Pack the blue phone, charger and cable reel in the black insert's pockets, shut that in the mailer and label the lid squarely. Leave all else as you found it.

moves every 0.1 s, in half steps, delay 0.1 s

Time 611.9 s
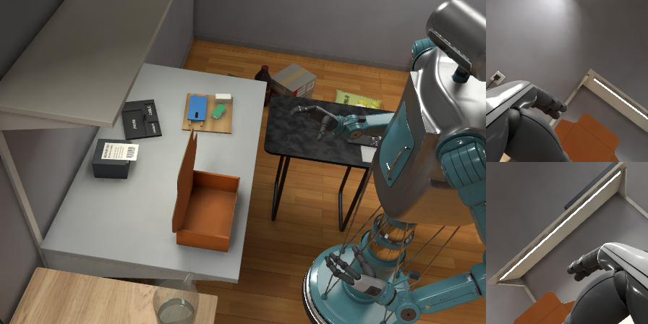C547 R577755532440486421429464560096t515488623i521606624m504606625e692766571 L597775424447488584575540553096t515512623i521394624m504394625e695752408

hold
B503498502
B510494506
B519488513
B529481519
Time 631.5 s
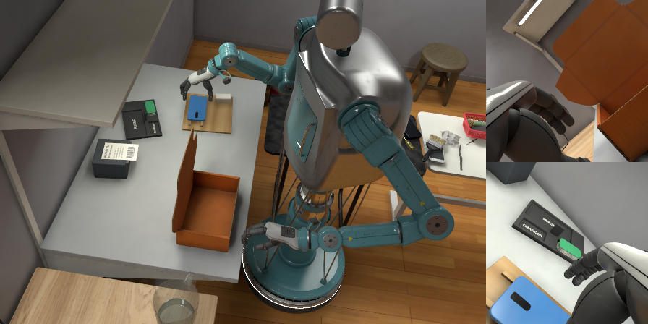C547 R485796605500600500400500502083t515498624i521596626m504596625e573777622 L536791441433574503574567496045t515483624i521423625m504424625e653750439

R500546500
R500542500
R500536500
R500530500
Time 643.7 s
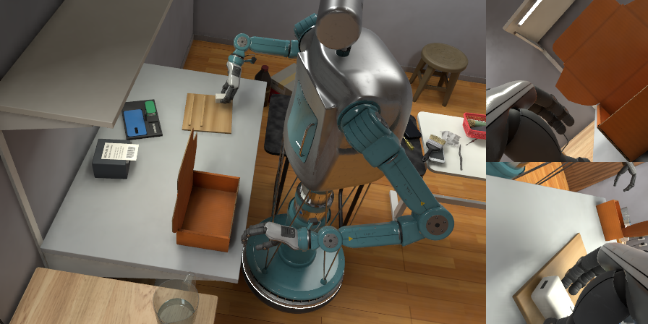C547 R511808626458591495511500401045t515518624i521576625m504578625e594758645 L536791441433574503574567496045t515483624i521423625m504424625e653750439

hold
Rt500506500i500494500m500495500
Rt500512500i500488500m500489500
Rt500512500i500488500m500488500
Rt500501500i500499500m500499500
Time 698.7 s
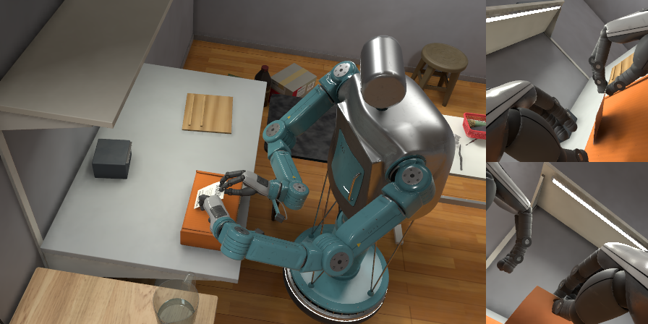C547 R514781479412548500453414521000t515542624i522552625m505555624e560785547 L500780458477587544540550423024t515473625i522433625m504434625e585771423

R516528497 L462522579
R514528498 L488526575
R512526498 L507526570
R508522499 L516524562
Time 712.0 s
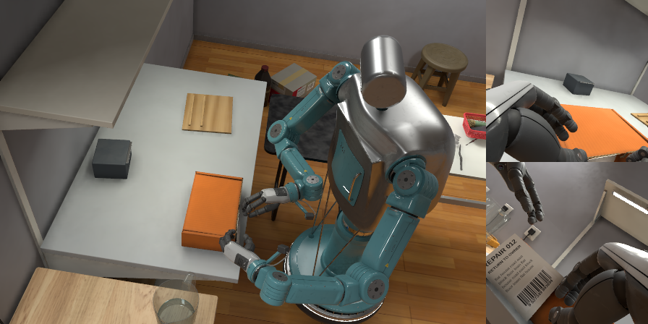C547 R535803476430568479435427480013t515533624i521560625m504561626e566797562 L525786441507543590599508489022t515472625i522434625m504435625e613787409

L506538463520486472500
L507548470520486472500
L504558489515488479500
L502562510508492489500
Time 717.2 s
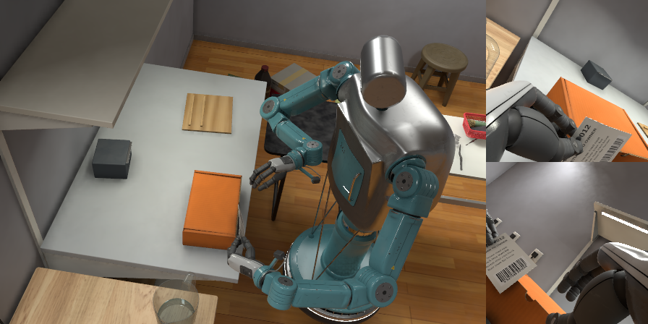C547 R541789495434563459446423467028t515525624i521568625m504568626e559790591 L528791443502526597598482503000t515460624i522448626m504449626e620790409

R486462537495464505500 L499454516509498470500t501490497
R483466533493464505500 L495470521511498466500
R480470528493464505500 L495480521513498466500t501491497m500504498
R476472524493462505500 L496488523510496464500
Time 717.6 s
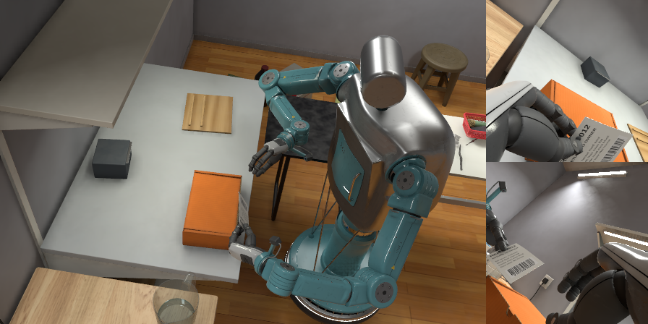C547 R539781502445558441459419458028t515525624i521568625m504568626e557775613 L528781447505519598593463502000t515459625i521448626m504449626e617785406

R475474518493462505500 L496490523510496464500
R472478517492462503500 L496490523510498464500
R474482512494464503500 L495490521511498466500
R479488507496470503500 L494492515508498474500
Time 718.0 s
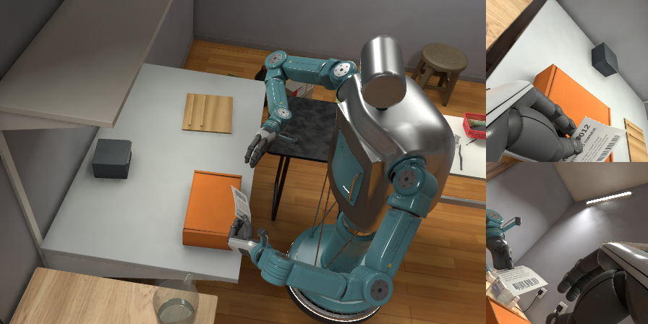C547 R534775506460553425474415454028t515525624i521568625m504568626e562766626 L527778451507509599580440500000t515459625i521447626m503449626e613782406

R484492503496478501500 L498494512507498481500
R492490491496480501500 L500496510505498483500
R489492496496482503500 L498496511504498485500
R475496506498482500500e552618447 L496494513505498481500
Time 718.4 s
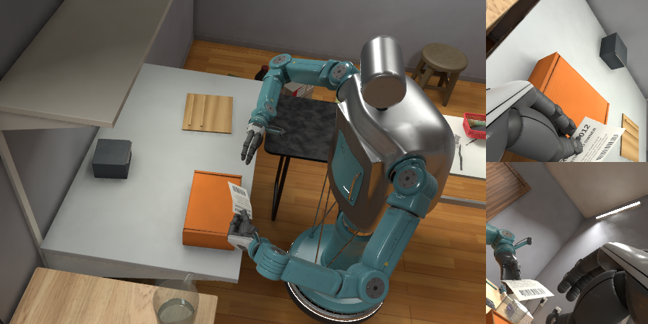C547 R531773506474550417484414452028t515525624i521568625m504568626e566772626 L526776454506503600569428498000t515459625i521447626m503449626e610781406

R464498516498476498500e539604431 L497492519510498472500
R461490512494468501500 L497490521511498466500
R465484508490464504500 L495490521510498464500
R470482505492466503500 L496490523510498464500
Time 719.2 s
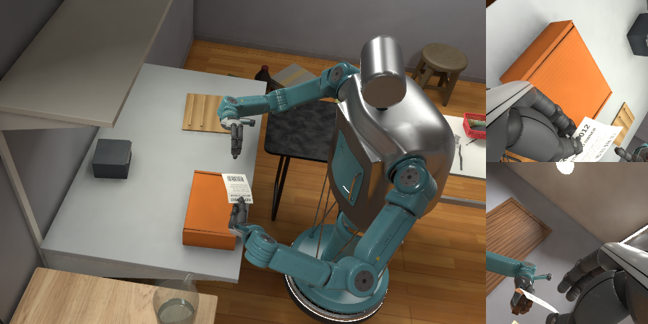C547 R521768509506544410504410456028t515525624i521568625m504568626e566791605 L524772462500488599532406489000t515459625i521447626m503449626e602777409

L496490523511496466500
L497492521509498468500
L499492516508498474500
L500496510506498485500t500491497
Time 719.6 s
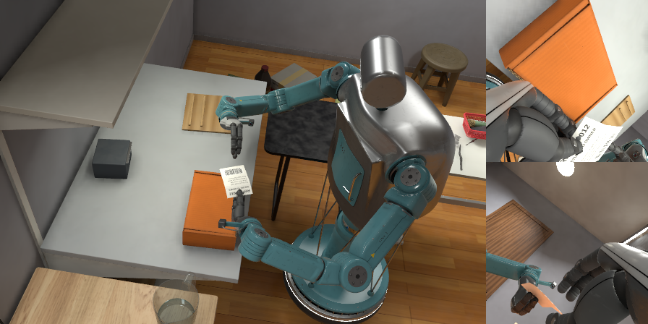C547 R521768509507544410504410456028t515525624i521568625m504568626e566791604 L523770467495481598508402482000t515459625i521447626m503449626e598776411

L501498504
hold
hold
R492500487492492491500t500503500i500497500m500496499
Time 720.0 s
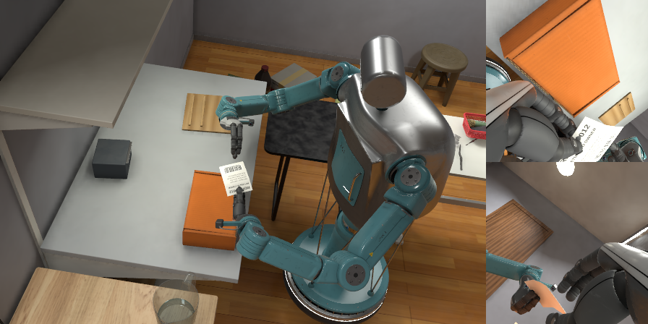C547 R521768509506544410504410456028t515525624i521568625m504568626e566791604 L523769468492479598502402479000t515459625i521448626m503449626e598776412

R484500476485484484500i500498500m500498500
R481500469482480479500t501507499i500496499m500497499
R480500467482482479500t500499500i500499500m501500500
R484500466483482481500t500503499i500497499m500498499
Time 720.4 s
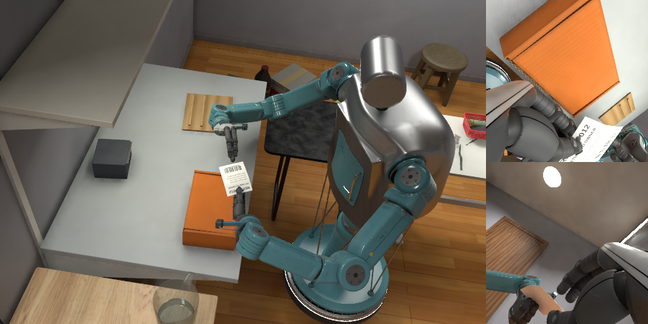C547 R518768504521533408498406466020t515530624i521565625m504565625e563792596 L523769468492479598502402479000t515459625i521448626m503449626e598776412

R490500463485484484500t500499501i500500501m500499501
R497500466490490489500t500502500i500499500m500499500
R501500471t500507498i500496499m500498499
R504498477t500500501i501500500m499500500
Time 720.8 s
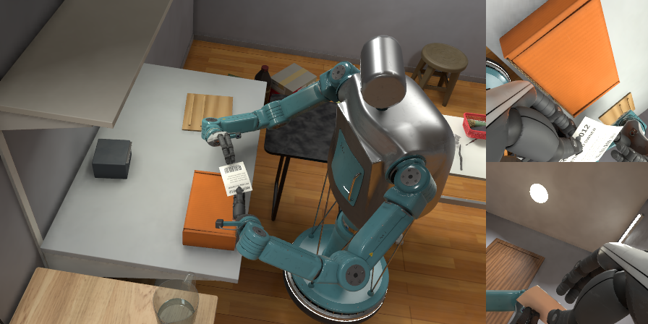C547 R517767497532522408491404474019t515530624i521564625m504564625e559792584 L523769468492479598502402479000t515459625i521448626m503449626e598776412

R505498481t500498501i500501501m500501501
R504500487i500502501m500501501
R501500496
hold
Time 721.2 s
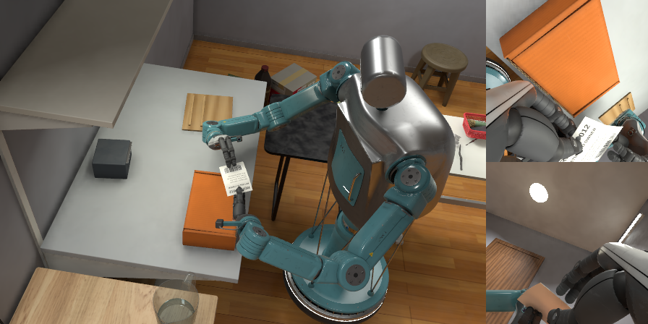C547 R518767493532522408491404474019t515530625i521564626m504564626e559792582 L523769468492479598502402479000t515459625i521448626m503449626e598776412

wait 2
Rt500506500i500494500m500494500
hold
Rt500506500i500494500m500494500
Rt500505500i500494500m500494500
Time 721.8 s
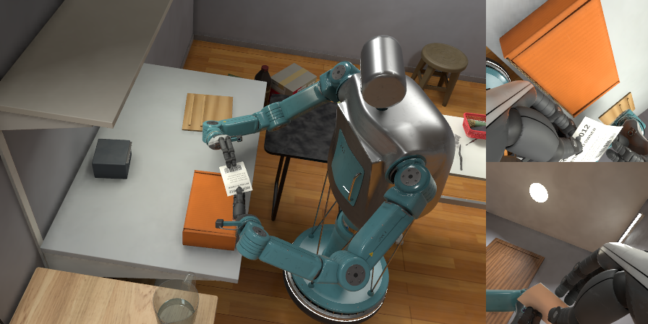C547 R518767493532522408491404474012t515533625i521560626m504560626e559792582 L523769468492479598502402479000t515459625i521448626m503449626e598776412

Rt500505500i500494500m500494500
Rt500505500i500493500m500494500
Rt500505499m500495499
Rt500503499i500497499m500499499
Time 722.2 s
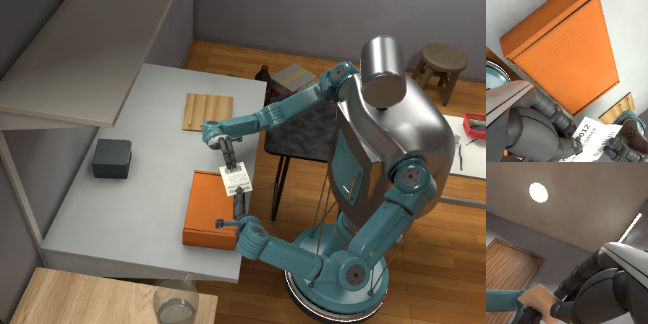C547 R518767493532522408491404474000t515539625i521553626m504553626e559792582 L523769468492479598502402479000t515459625i521447626m503449626e598776412

Rt500507497i499495497m500498498
hold
Rt501508498i499494498m500496499
Rt501507498
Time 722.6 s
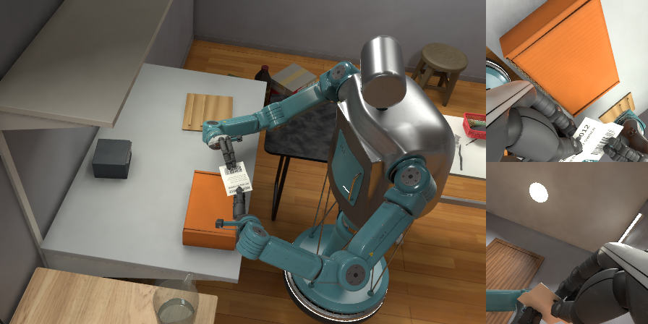C547 R518767493532522408491404474000t515540624i521552625m504553625e559792582 L523769468492479598502402479000t515459625i521447626m503449626e598776412

hold
Lt499491497
Ri500495498
hold
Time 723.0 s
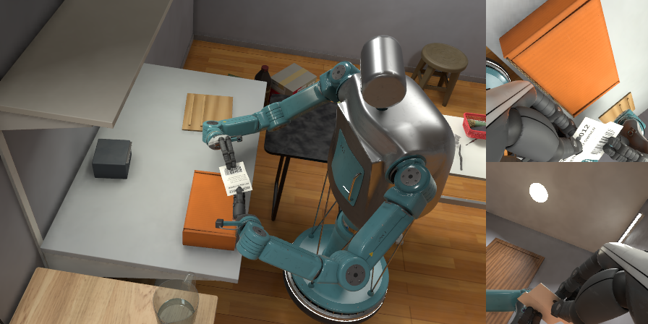C547 R518767493532522408491404474000t515540624i521551626m504552626e559792582 L523769468492479598502402479000t515459625i521447626m503449626e598776412

hold
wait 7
Lt500495499i500503499m501502499
Lt499500500i500501500m500501500
Lt500501500i500499500m500499500
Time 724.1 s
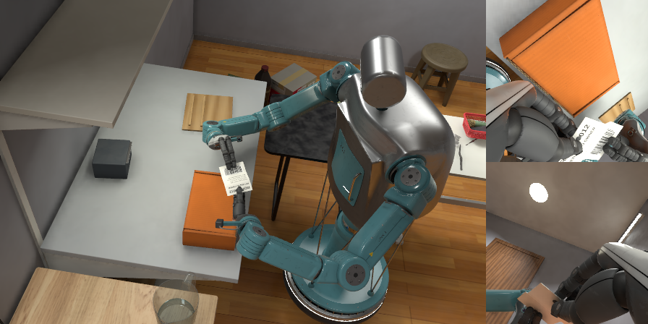C547 R518767493532522408491404474000t515540624i521551625m504552626e559792582 L523769468492479598502402479000t515460625i521447626m504449626e598776412

Lt500501500i500498500m500498500
Lt500502500i500497500m500497500
Lt500503500i500496500m500497500
Lt500508499i500489500m500491499
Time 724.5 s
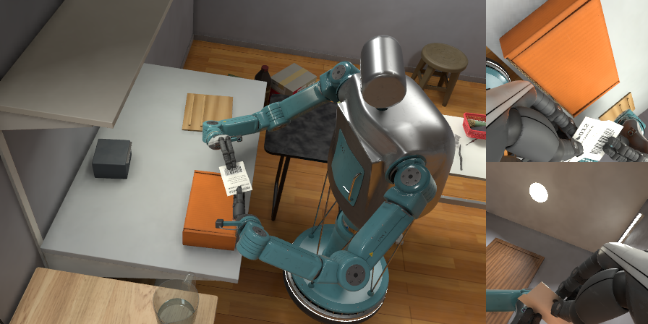C547 R518767493532522408491404474000t515540624i521551626m504552626e559792582 L523769468492479598502402479001t515462625i521445626m504447626e598776412

Lt500511499i500485499m500489499
Lt500509500i500486499m500489500
Li499490499
Lm501497500
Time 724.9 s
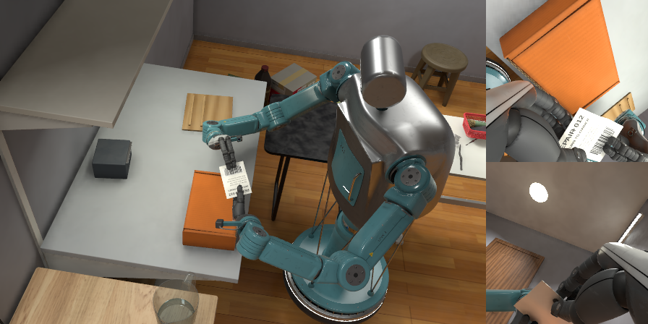C547 R518767493532522408491404474000t515540624i521552626m504551626e559792582 L523769468492479598502402479025t514472624i521431625m504434625e598776412

Lt501500500i500501500
Li501505501
Li501506501
hold
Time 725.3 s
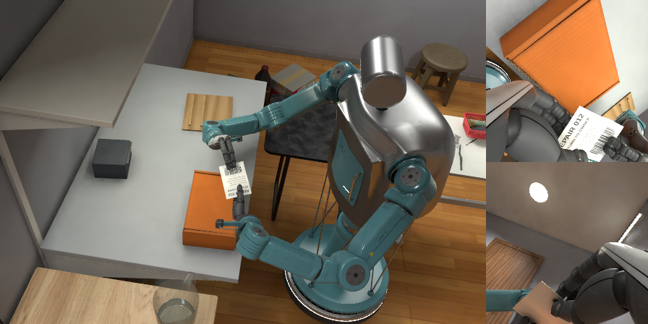C547 R518767493532522408491404474000t515540624i521552626m504551626e559792582 L523769468492479598502402479026t515473625i521430625m504433625e598776412

hold
Li500501500m500501500
hold
hold
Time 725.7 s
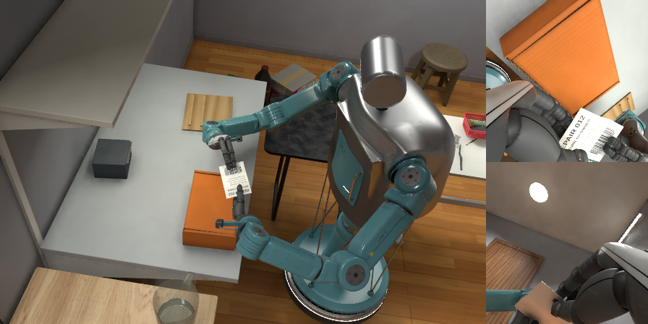C547 R518767493532522408491404474000t515540624i521552626m504551626e559792582 L523769468492479598502402479024t515473625i521434625m505433625e598776412

L500504486
L502510473
L502514463i499501500
L503516459i499504499
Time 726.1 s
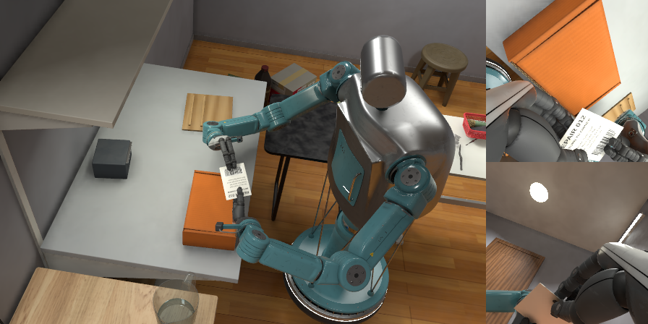C547 R518767493532522408491404474000t515539625i521551625m504551626e559792582 L524770466493479597502402479026t515473625i522431626m505434625e598775412

L503514459
Rt501510497i500497499m500499499 L503514459498498498500i500506498
Ri500496499 L503510467i500506498m499502499
L500508476i500507497
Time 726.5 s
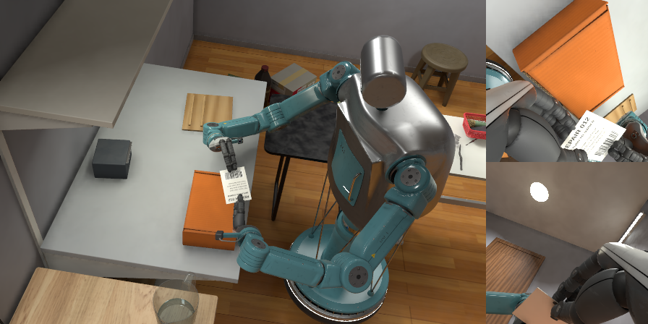C547 R519768492532522408491404473000t513537625i521550625m504550625e559792581 L524772461493478597502402478026t515473625i521430627m504433626e599775411

Rm500498499 Li499508497m500501500
hold
Ri499495498m501496498 Li500499501
Li500497501
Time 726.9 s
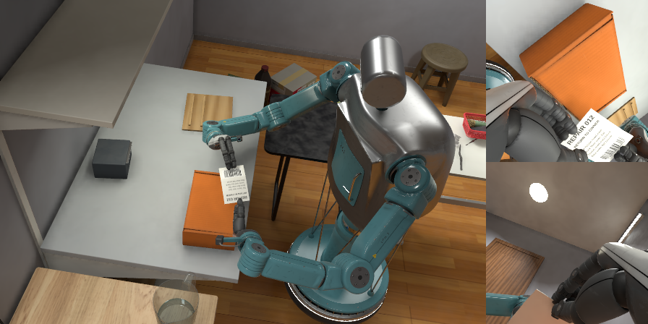C547 R518767493532522408491404474000t514539625i522550625m504551625e559792582 L524773458492479597502402479022t515473625i521438624m504434625e600775410

R500500498500502500500 L500500500498502502500i501497501
R500502498502508500500 L495500497496506513500
R502502498504514499500 L491498495494510523500
R501502496504520497500 L489496496491514530500i500499500
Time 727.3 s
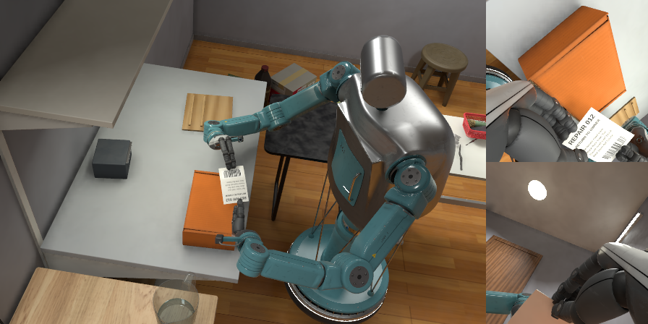C547 R518767493529523407490404473000t514539625i521550625m504551625e560793583 L524773458496481598507402481023t515473625i521434625m504434625e599774410

R501500494502522498500 L491496493489516532500
R501500494504524499500 L491496493489516534500
R501502496504524499500 L489496494489514534500
R503502493504524497500 L489496494489514534500
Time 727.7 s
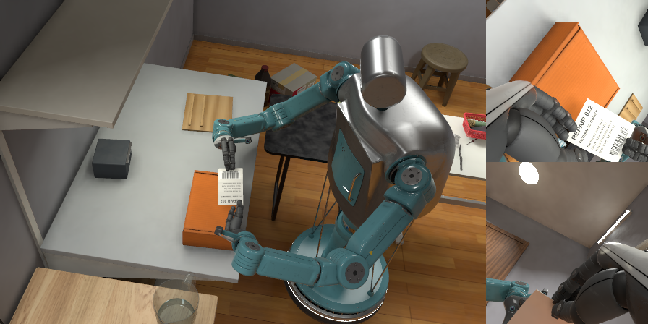C547 R517768492514526404485405472000t514539625i521550625m504551625e564796587 L522772457511489599528405486024t515473625i521434625m504434625e595772411

R501502494504524497500e525516514 L491494493489514532500
R501502494504526497500 L491496493489514532500
R501502494504526499500 L491494495489514532500
R503500493504524499500 L491496495489516534500
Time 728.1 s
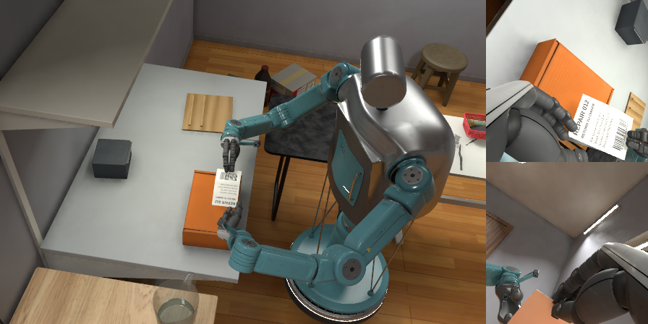C547 R517768491497528404478406473000t514539625i521550625m504551625e569799591 L521772455522501597548413489024t515473625i521433625m504434625e593769412

R503502491504524499500 L491494495489516534500
R501500492504524497500 L491496493489514532500
R501500492504524497500 L491494493491514532500
R503498491504524499500 L491494493491514532500
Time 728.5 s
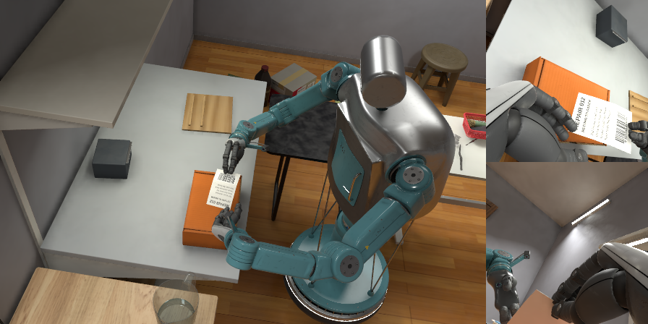C547 R516769489481531407472407475000t514539625i521550625m504551625e569798596 L519771454531514594566426489024t515473625i521433625m504434625e591767413

R503500491504524499500 L491494495489516534500
R501500494502524500500 L491496495489516534500
R499502496504526497500 L491496495489514532500
R499502494504526497500 L493494495489514532500
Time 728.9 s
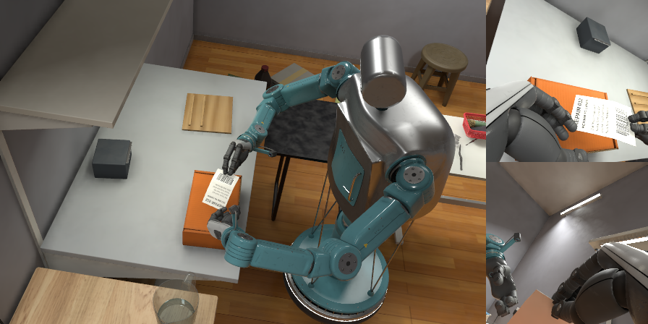C547 R516769487465533412467408478000t514539625i521550625m504551625e561788603 L517771453536529588581443486024t515473625i521433625m504434625e589765414

R499502492506524497500e476480490 L493494495489514534500
R500502490506524499500e483490481 L493494495489516534500
R500502490504524499500e488498476 L493496495491516532500
R501502492504524497500 L493496495491514532500
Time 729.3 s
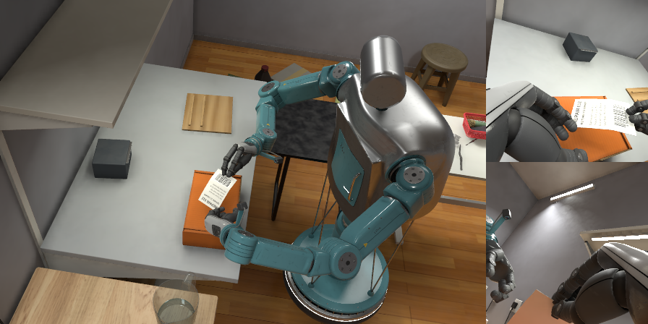C547 R516769486451537421462409481000t514539625i521550625m504551625e557784601 L516770451537545581591463480024t515473625i521433625m504434625e588764414

R501502492506526497500 L493496495489514532500
R501502492506526497500 L491496497489514534500
R500500490504524499500 L489498498489516534500
R500500490504524499500 L488502500489516532500e500496500
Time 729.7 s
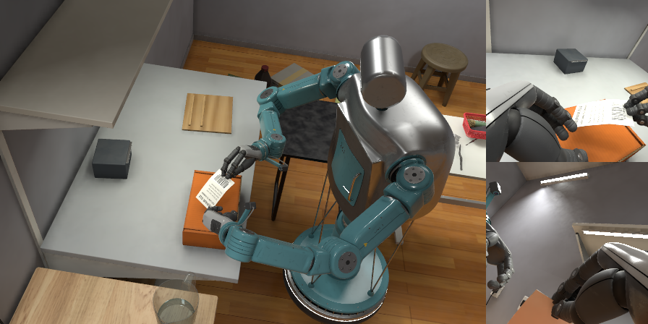C547 R515770485438540432457411485000t514539625i521550625m504551625e556785595 L514770450532559574595483472024t515473625i521433625m504434625e588763414

R500502490504524499500t502508498 L488502500489514532500
R500502490504524497500 L488504500491514532500
R500502490504526497500 L486504500491516534500
R498502490504526497500e504510449 L482506503489516534500
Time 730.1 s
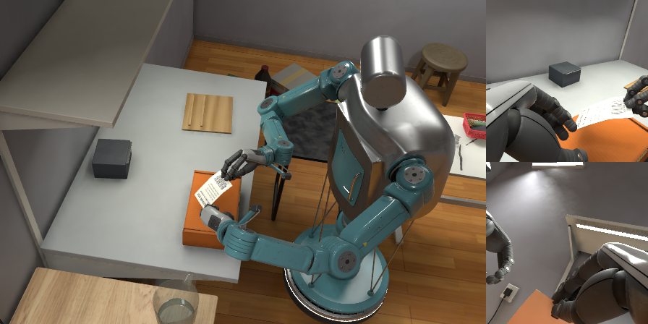C547 R515770483428543445454411491000t514539625i521550625m504551625e556789585 L511771450525571566593503462024t515473625i521433625m504434625e588763414

R500502490504524499500 L482506503489514532500
R500500490506524499500 L484508503489514532500
R500500490506524497500 L484508503489514532500
R498502490504526497500 L484508503489514534500
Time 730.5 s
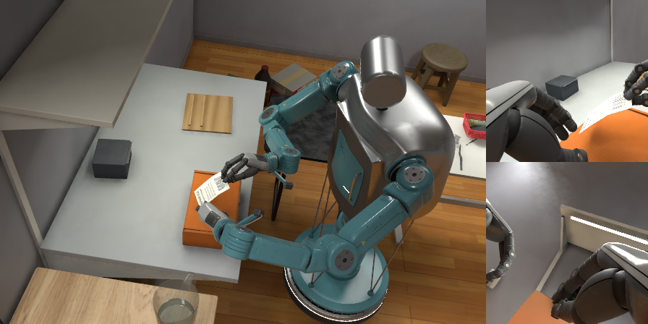C547 R515771482420545460452412496000t514539625i521550625m504551625e558791574 L507773450513581558585521451024t515473625i521433625m504434625e587763416

R498502490504526497500 L484508503491516534500
R498502490504524499500 L484510503491516532500
R498502490504524499500e508494450 L484508503489514532500
R498502490504524497500 L484508503489514532500
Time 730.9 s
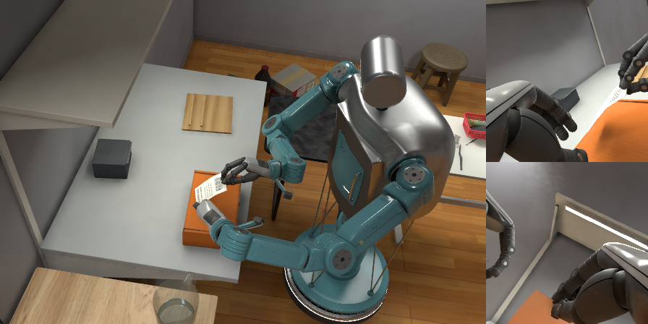C547 R514771480415547476451413502000t514539625i521550625m504551625e560792563 L503775450499586551572536441024t515473625i521433625m504434625e586765418

R498500490504524497500 L484508501489516534500
R498502490504522499500e507488454 L484510501489516534500
R499502492504518499500e500484464 L484510503489514532500
R499500494502510500500e498488478 L488508502492512528500
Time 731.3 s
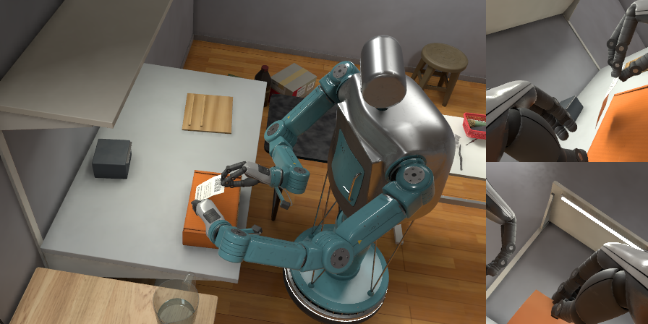C547 R513772479413549492451413508000t514539625i521550625m504551625e562790553 L499777450483588545555546430024t515473625i521433625m504434625e585766420

R500500498 L490506502493510521500
L494502501496506513500
L498500500
hold
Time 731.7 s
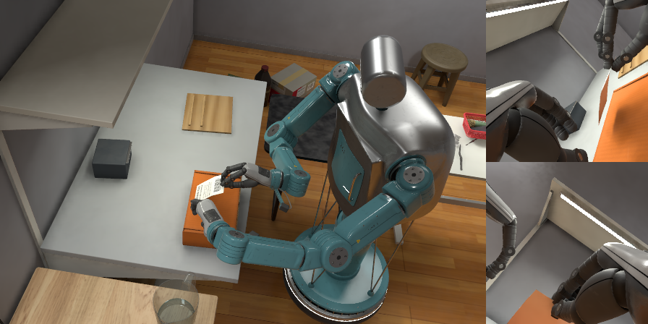C547 R513772479413549494451413509000t514539625i521550625m504551625e562789550 L497777451474587543544550426024t515473625i521433625m504434625e584766421

hold
R502512502e492496503
R502524502e487490506 L499502504
R504532501e485488507 L491506522
R506532501e487488506 L483510545
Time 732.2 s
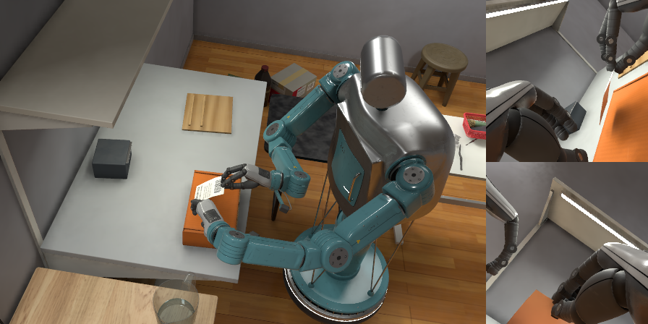C547 R514774479413549494451413509000t514539625i521550625m504551625e561788551 L497778451474587543544550426024t515473625i521433625m504434625e585766421

R509530503e490490504 L475518569
R510528500e498498500 L475522581
R514528500 L485524583
R514530498 L496524578
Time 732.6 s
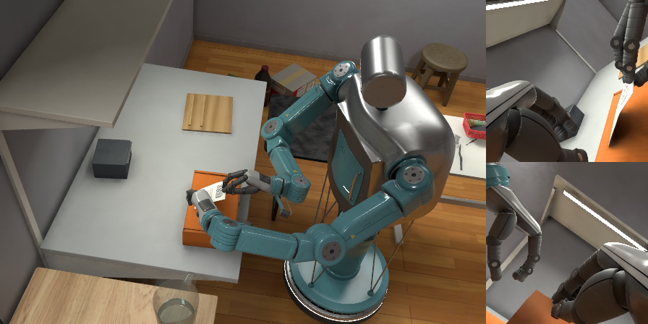C547 R515780479413548494451413509000t514539625i521550625m504551625e559786552 L493781463475587543544550426024t515473625i521433625m504434625e581768427

R514530498 L507522570
R512530498 L512522563
R510526500 L513524553
R508524501 L511524545
